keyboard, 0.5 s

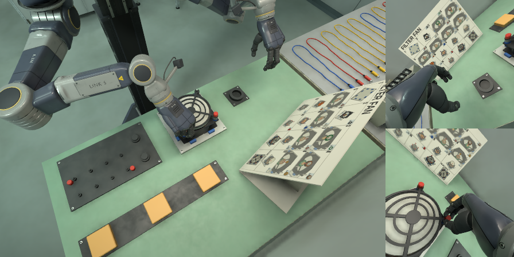R -28 587 310, 0 100 0, 77 0 -63, 5, tips 15 35 124, 24 54 126, 5 57 125, -10 43 56, -22 42 51. L 248 535 568, 0 100 -1, -51 1 86, 62, tips 15 -8 124, 23 -85 125, 6 -85 125, -10 -40 66, -22 -39 60. Base. Camera 680, 0 88 47, 100 0 0

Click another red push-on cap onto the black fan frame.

R> x5 thumb -2 -10 5 index 1 5 2 middle 0 4 2
